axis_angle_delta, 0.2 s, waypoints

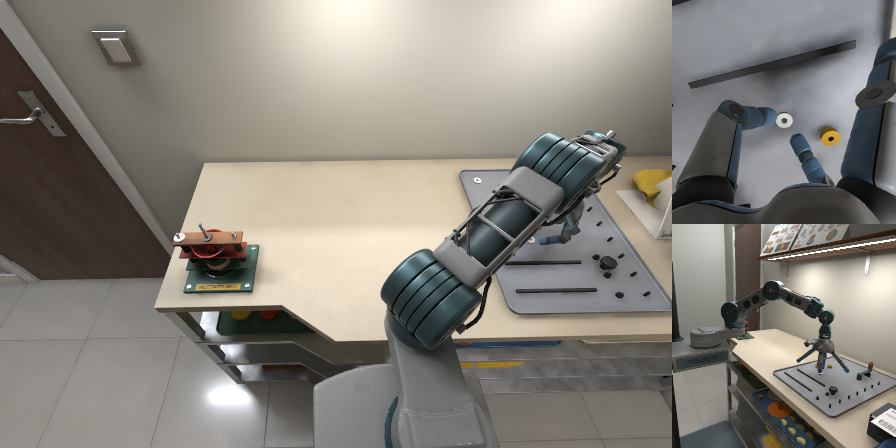R 510 -408 37, 0 0 -100, 87 50 0, 32, tips 0 -26 157, 124 0 138, 0 25 158, -124 0 138. Base. Head -3 52. Camera 16 159 734, 62 -3 -78, -5 -100 0

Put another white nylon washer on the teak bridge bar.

position: 0.0 0.0 -1.3; rotation: -0.80 -0.60 0.04 0.1; thumb: 0.0 0.0 0.0; index: 0.0 0.0 0.0; middle: 0.0 0.0 0.0; ring: 0.0 0.0 0.0
base: 0.0 0.0 0.0
head: 0.1 0.0
